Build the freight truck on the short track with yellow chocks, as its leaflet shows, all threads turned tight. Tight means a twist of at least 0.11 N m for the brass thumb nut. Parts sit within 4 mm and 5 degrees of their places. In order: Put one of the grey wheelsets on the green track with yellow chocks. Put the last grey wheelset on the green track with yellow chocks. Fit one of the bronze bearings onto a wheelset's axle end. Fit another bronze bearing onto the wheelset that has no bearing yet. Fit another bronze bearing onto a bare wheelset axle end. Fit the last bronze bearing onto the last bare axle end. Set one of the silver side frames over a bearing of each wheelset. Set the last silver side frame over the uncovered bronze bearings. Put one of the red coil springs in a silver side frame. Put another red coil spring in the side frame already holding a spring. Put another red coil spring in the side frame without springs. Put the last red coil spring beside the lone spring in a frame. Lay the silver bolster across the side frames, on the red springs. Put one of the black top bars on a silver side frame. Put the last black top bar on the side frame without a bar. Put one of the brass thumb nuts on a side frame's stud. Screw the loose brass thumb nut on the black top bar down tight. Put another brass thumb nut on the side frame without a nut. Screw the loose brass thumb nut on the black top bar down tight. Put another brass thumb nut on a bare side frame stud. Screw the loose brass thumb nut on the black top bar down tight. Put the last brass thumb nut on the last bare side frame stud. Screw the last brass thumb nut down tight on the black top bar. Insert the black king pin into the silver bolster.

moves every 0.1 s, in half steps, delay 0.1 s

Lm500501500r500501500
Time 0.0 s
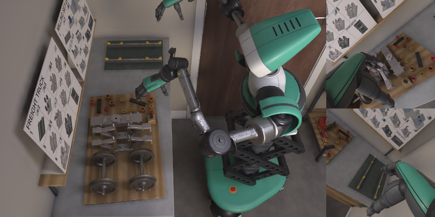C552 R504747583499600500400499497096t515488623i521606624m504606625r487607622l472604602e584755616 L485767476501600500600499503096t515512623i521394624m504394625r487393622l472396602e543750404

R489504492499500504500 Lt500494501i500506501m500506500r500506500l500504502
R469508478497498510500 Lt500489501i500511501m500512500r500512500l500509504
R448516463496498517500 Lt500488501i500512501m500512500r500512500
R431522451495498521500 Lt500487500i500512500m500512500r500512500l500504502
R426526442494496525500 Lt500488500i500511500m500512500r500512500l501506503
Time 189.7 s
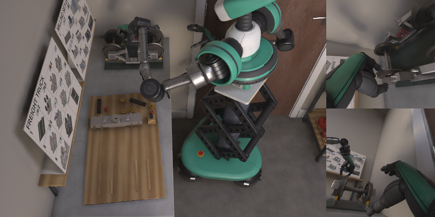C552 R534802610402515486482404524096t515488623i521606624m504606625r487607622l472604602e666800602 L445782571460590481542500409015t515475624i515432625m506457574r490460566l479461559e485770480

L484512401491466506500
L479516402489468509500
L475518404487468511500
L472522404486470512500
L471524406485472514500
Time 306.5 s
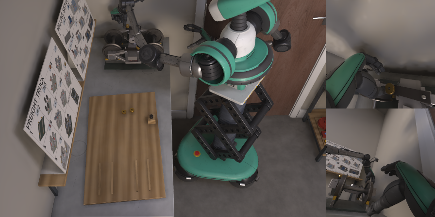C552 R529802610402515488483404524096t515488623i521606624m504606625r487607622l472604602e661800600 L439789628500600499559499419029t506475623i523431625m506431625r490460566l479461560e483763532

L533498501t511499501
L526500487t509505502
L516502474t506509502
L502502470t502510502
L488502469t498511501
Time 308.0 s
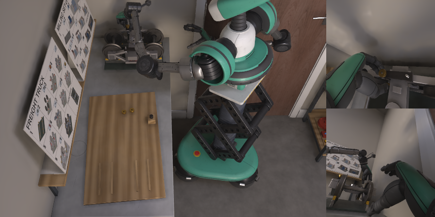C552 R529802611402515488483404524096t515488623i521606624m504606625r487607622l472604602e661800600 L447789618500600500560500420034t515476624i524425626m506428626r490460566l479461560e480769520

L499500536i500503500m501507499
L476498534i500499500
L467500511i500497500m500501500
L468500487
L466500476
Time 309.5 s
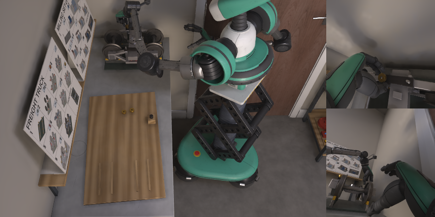C552 R529802610402515488483404524096t515488623i521606624m504606625r487607622l472604602e661800600 L446789620500600500559500419028t514474624i524431625m507431625r490460566l479461560e480768523

L503496524
L501496540
L491498520500498500500
L478498489t500497500
L467500474t498496500
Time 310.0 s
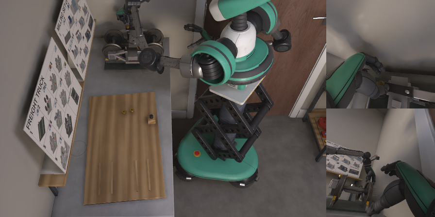C552 R530802611402514488483404524096t515488623i521606624m504606625r487607622l472604602e661800600 L445789625501600500560499420032t518479625i524431625m507431625r490460566l479461560e482766527

L464500472t495495499
L481500465t493492499
L509502460t494490498
L527502472t499497499
L533498491t501501500e496506482
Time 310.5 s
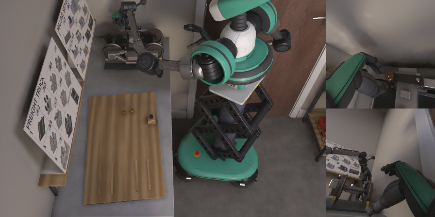C552 R529802610402515488483404524096t515488623i521606624m504606625r487607622l472604602e661800600 L441789617501600500560500420027t514474624i524431625m507431625r490460566l479461560e480768521

L536498508t502503501
L537500521
L531500529i500509499
L519498528i499509499
L498500513i499504500m500505499
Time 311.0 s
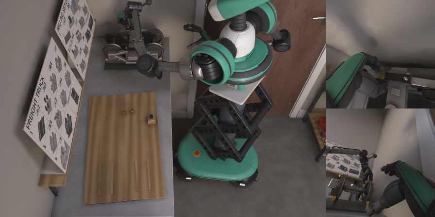C552 R529802610402515488483404524096t515488623i521606624m504606625r487607622l472604602e661800600 L448789619500600500560500420032t515475625i524430625m506427626r490460566l479461560e480768521

L472500495i500499500m500504499
L473502490
Lm500501500
Lm500499500
hold
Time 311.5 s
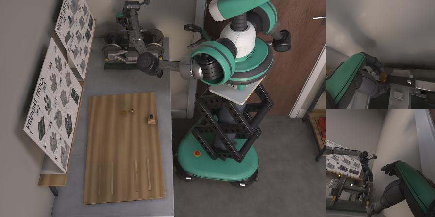C552 R529802610402515488483404524096t515488623i521606624m504606625r487607622l472604602e661800600 L445789620501600500560499420029t515475625i524432625m506432625r490460566l479461560e480768523

hold
hold
Lt500494499i500504500m500504500
L500498500t500494499
L503498500t500495500i500504500m500504500
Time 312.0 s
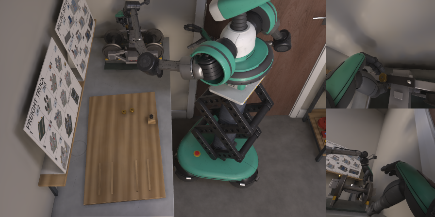C552 R529802610402515488483404524096t515488623i521606624m504606625r487607622l472604602e661800600 L445789620501600500560499420027t515474624i524432625m506432625r490460566l479461560e480768523

Lt500501500i500504500m500504500
Lt500502500i500504500m500504500
Li500499500m500502500
Lt501488497i499505498m500504498r500499499l500500499
Lt503475492i498511496m499510495r500500497l500500497
Lt503472489i498513495m499512494l501500497
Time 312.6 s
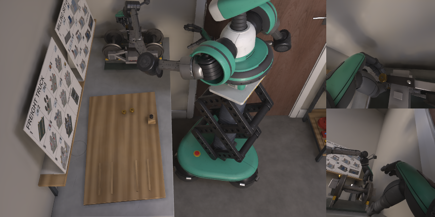C552 R529802611402515488483404524096t515488623i521606624m504606625r487607622l472604602e661800600 L445789620501600500560499420019t515471624i524437625m506437625r490460566l479461560e480768523

L500498500t502479493i498511497m499509496r500500497
Lm500509496r500500497l501499497
hold
Lr500500497l500500498
Lr500500497l500500498
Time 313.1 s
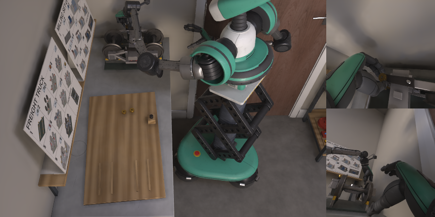C552 R530802610402515488483404524096t515488623i521606624m504606625r487607622l472604602e661800600 L446789620501600500560499420016t516469624i523437625m506438624r490460561l479460555e480768523

L500498500500512500500
L500498500500532500500
L500500500500546500500t501479493r500499498l500499498
L500500500502550501500
L502498501503550500500i498513496m500508497
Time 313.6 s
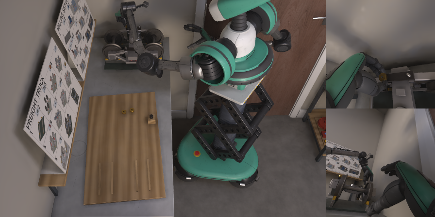C552 R529802610402515488483404524096t515488623i521606624m504606625r487607622l472604602e661800600 L445789620500600500533500406015t517468624i523437625m506439624r490460557l479460552e480767522

L502500501500548500500t499478492r500499499l500499499
L502500501500548500500
L502500501500550500500
L502500501500550500500t497478491i499513495r499498499
L503500500500550500500t497475490i498515495m500510496
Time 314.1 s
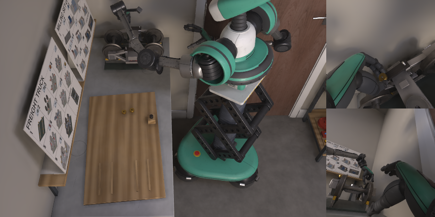C552 R529802610402515488483404524096t515488623i521606624m504606625r487607622l472604602e661800600 L445789620501600500488500401015t518468624i523437625m506439624r490458556l478459551e481763528

L503500500500550500500t498472488i498516494m500511495
L502500501500550500500t498471487m500512495
L503500500500486500500t496471487i498517493m500511495
Lt494471487
hold
